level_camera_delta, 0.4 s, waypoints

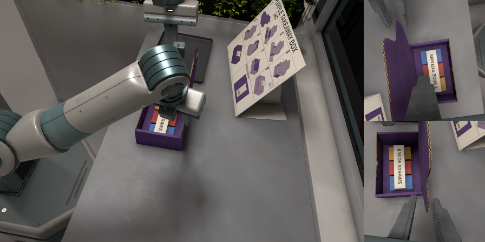R 33 545 434, 16 92 36, 93 -2 -36, 30. L 4 495 585, 3 98 -20, -99 6 15, 0. Base. Camera 1565, 5 79 61, 100 -7 0

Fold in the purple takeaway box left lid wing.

R514488514506477501500 L513456498486500497501 B500500500
